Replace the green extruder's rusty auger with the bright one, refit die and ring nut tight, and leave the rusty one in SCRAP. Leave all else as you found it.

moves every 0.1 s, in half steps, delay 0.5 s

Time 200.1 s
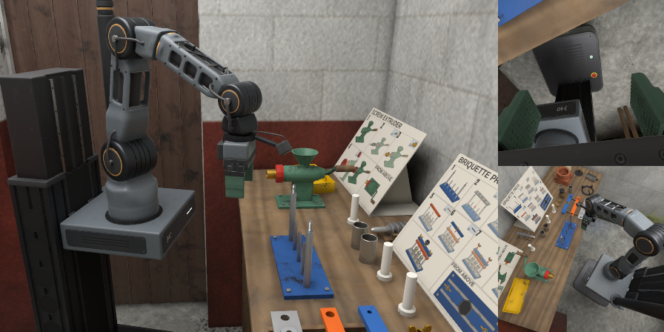C519 R492584471500600501481501402094e427505516

hold
B500500497
B500500490
B500500479
B501500468
R500500498 B501500459
R500500498 B501500451
B501500442
B501500435
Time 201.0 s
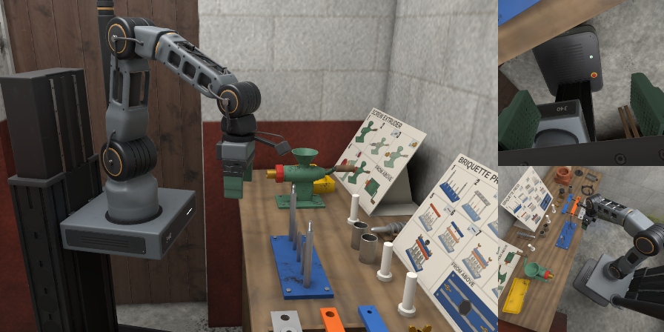C519 R491584469500600501479500402094e427505516

B501500429
B501500425
R499500498 B502500420
B502500418
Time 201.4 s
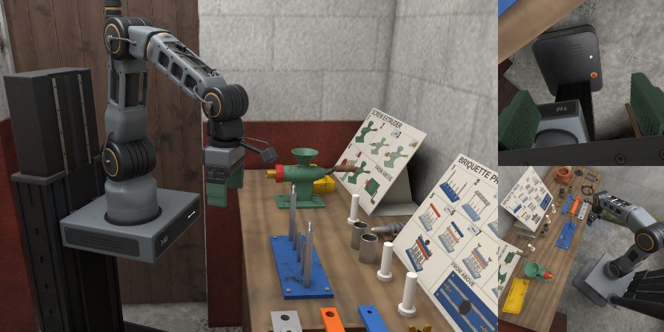C519 R482584456500600500465500406094e425505512

B502500416
R498500501 B501500417
B501500418
B501500421
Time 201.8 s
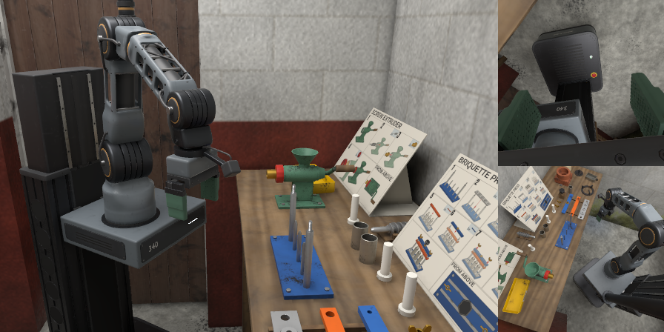C519 R468584442500600501448501415094e423505508

B502500425
B502500431
B501500438
B501500445
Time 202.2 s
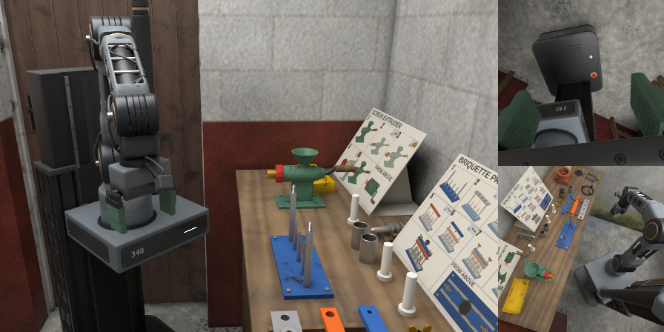C519 R446584428500600501429501430094e418505503

R502500501 B501500454
R503500500 B501500463
B500500473
B500500483
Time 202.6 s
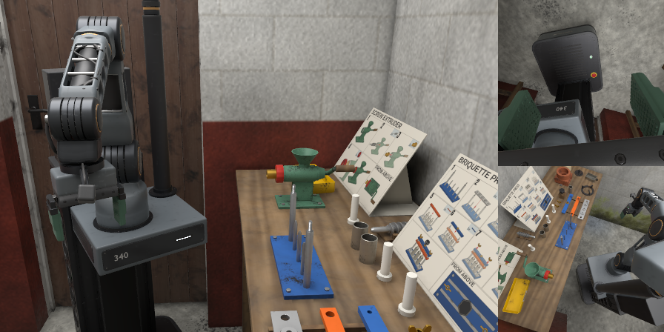C519 R424584420500600500415501447094e413505500

R502500501
B501500503
B503500513
B505500523
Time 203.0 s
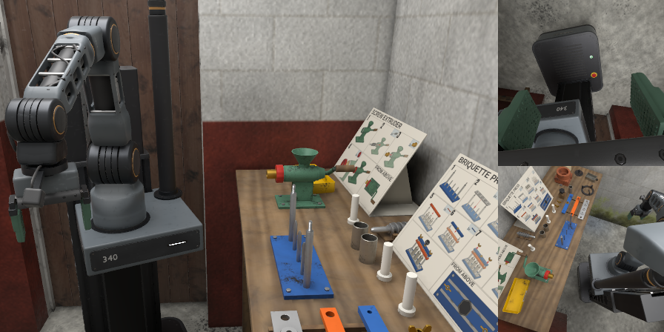C519 R411584418500600500409501458094e410505498

R501500498 B508500532
B510500539
R503500499 B512500546
B513501554
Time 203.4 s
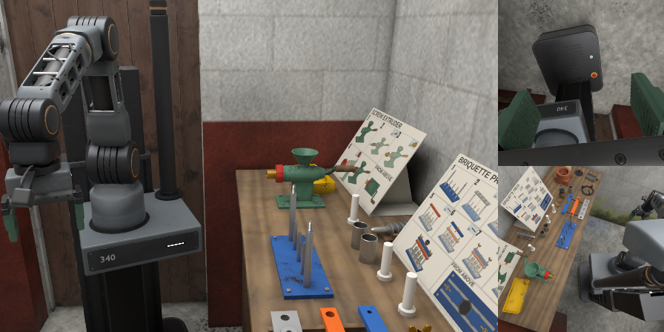C519 R410584418501600500409501459094e409505498

B515501561
B516501566
B518501570
B519501576
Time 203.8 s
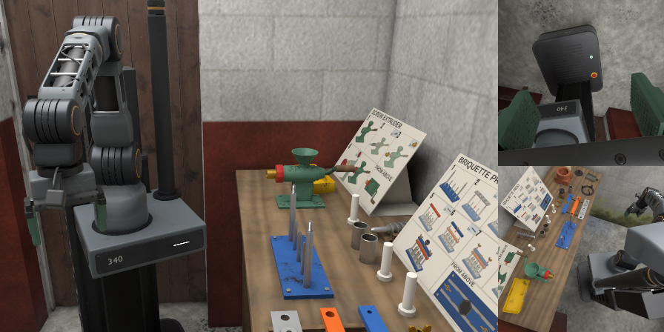C519 R422584416500600500413501451094e413505496

B520501580
B520502582
B521502584
R503500501 B521502585
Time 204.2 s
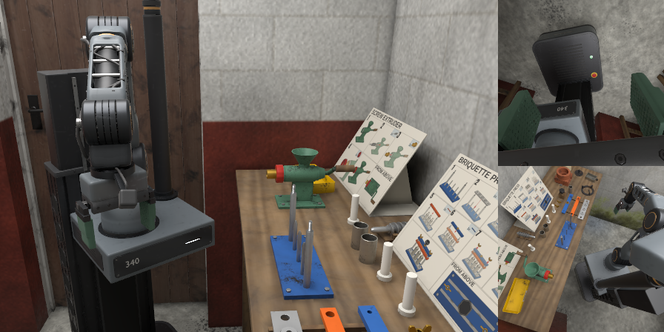C519 R445584416500600500423501436094e421505492

B521502584
R500500500 B521502583
B521502580
B520502577
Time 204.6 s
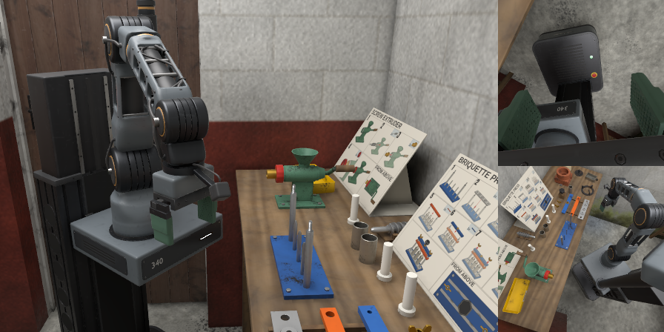C519 R473584421500600501441501419094e432505490

B519501573
B517501569
B516501564
B514501559
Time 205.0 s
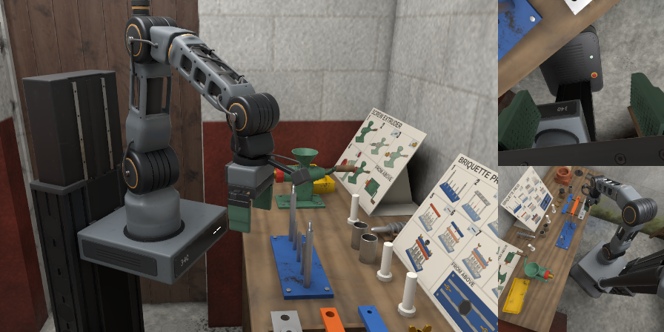C519 R502584434500600501462501407094e444505491

B513501551
B511501543
B509501535
R498500498 B506501526
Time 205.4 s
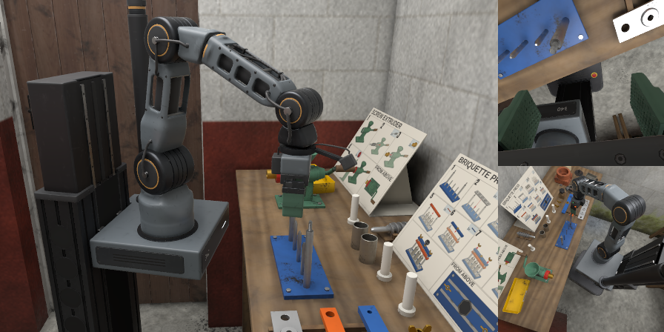C519 R523584450500600501483501401094e455505493

B504501518
B502500509
hold
hold
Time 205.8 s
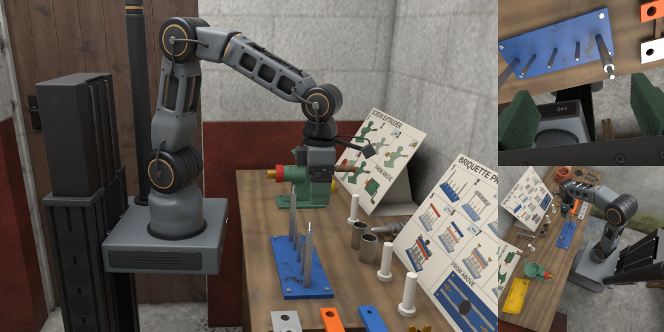C519 R535584464500600500497500400094e462505497

R500500502
R494498511497498506500
R488496527492498511500
R481496550483496520500
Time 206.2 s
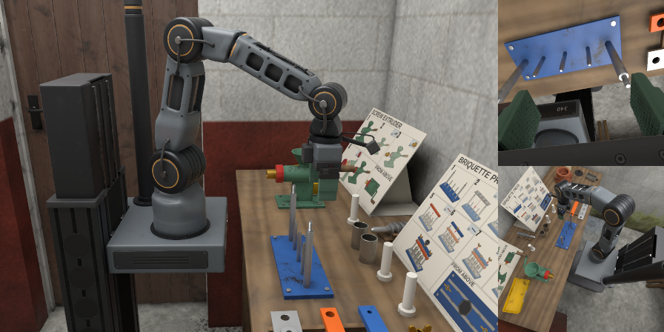C519 R538584468500600500502500400094e464505498

R478496574476492527500
R479494594466488530500
R486494605458486529500
R493494612451484522500
R499496613448480515500
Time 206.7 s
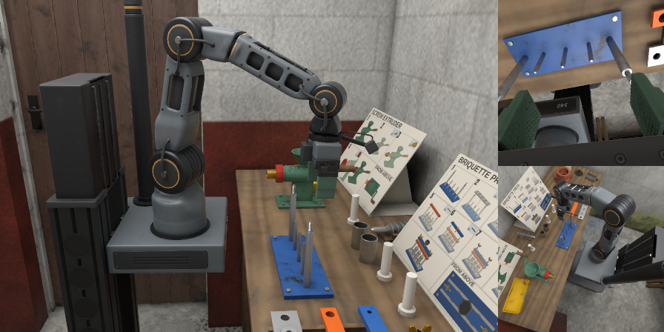C519 R536584471496600498503498400094e463505499

R497496613445476505500
R493496614444472495500
R485494613448466483500
R479494612451460475500
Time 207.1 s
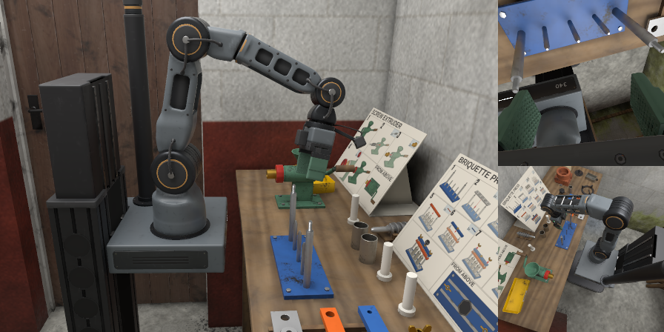C519 R532583489477594473513476404094e464505503

R471494609456456468500
R465496606463452463500
R460498600471448458500
R457504595478446455500
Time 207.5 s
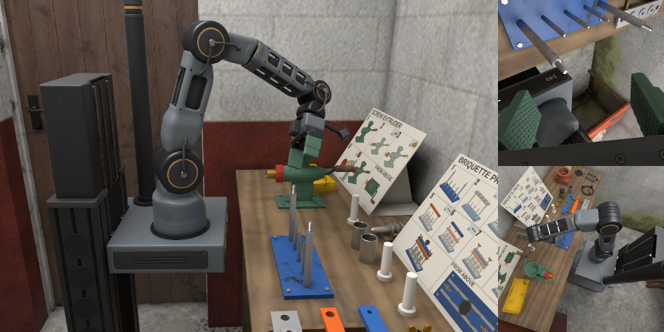C519 R531582513482574435529441425094e471507513

R456518587488442456500
R457532577493438459500
R459548565501436460500
R462562559507436463500
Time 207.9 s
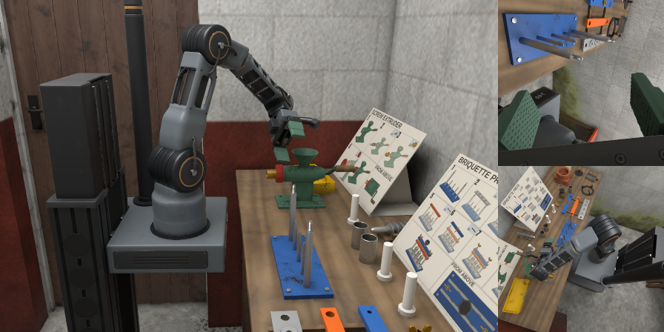C519 R525580536520548415531414459094e470509524

R465574554514434470500
R465578550518432474500
R472578543519436478500
R479568536516446486500
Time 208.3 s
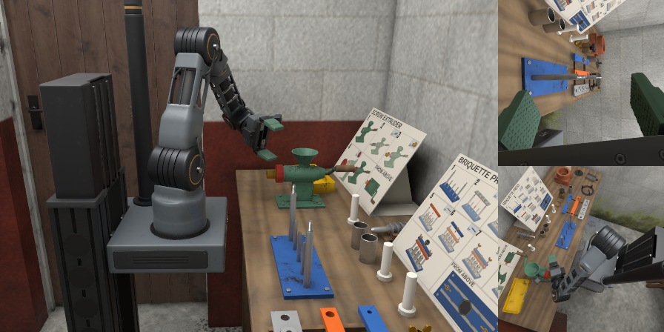C519 R516583554566524429513403479094e463511533

R489542519509468495500
hold
hold
R502500500
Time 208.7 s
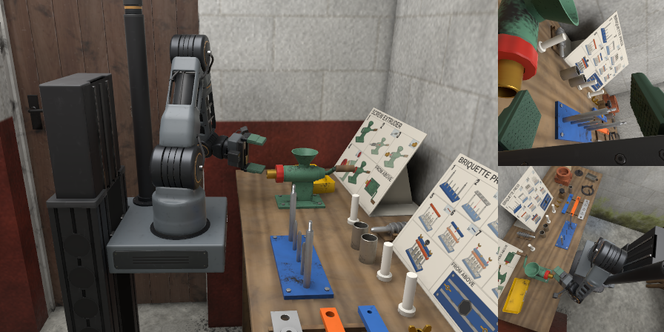C519 R508597566595508470499404473094e457516545

hold
hold
R512506502488496498500
R526512505476490497500
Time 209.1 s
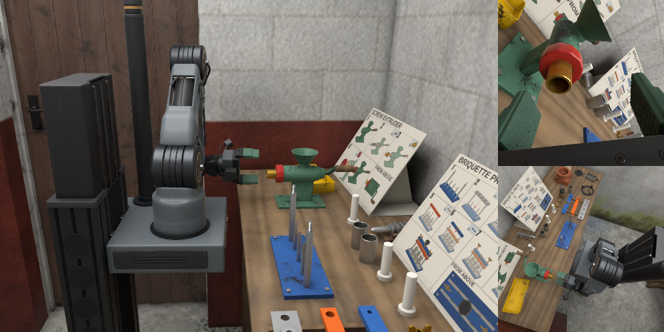C519 R505606571600502496501406466094e455523554

R541520508472488496500
R552524507478486495480
R558524506502490498500
R558520504526496501476
R548510502532498500500
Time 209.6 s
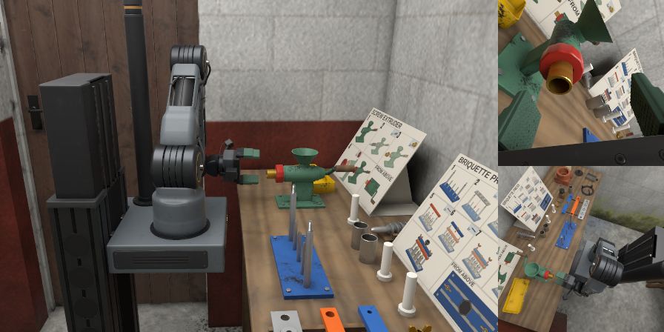C519 R507607571600502498501404471094e457524555

R536504503526500501460
R518500500514500502460
R506500499506500501460
R502500500500500500490
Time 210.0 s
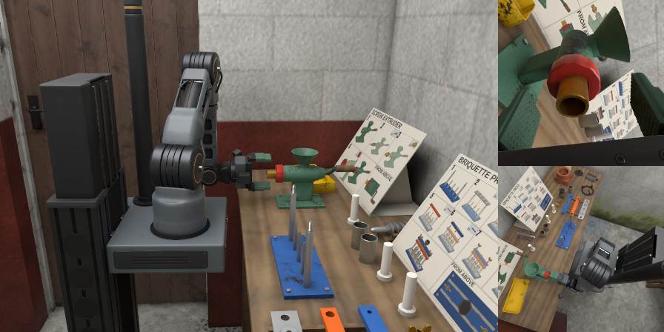C519 R517612573600500505501402480091e464528558

R502500500500500500490
R502500500500500500490
hold
hold
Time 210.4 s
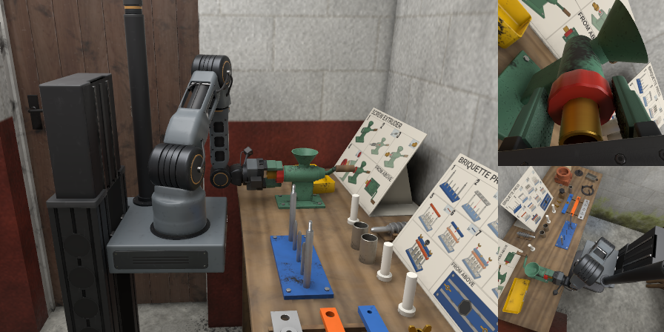C519 R524613573600500505502407463060e470529558

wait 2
R500500500450500497500
R500500500402500493500
R500500500380500492500
R500500500378500492500
R500500500378500492500
R500500500380500492500
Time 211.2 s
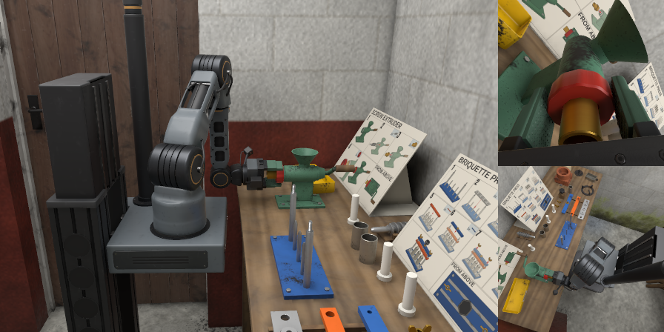C519 R524613573600500505502407463060e470529558

R500502500380500492500
R500502500378502492500
R500502498378502492500
R500502498378502494500
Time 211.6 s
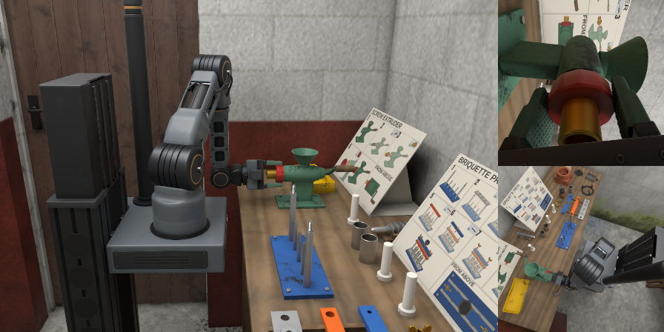C519 R524613573600500506497408540060e470529558

R500502498378502494500
R500502498378502494500
R500502498378502492500
R500502498378502492500
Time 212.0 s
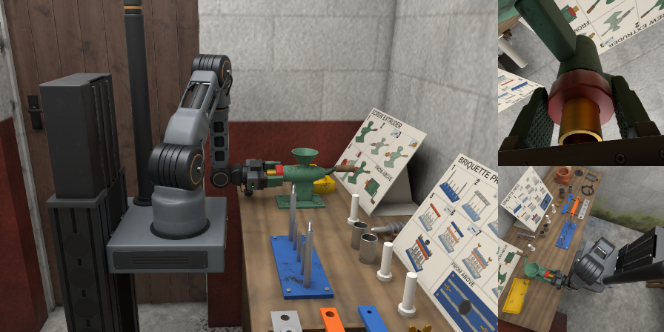C519 R524613573600500506494473596060e470529558

R500502498378502492500
R500502498380502492500
R501500496380502492500
R501500496386502493510
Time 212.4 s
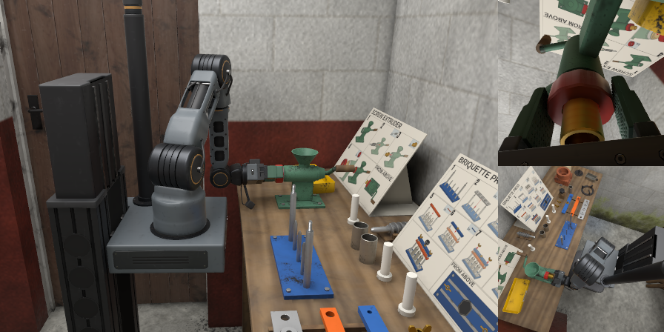C519 R524613573600500507494558581060e470529558

R501500496428502494508
R500500498472500496500
hold
hold
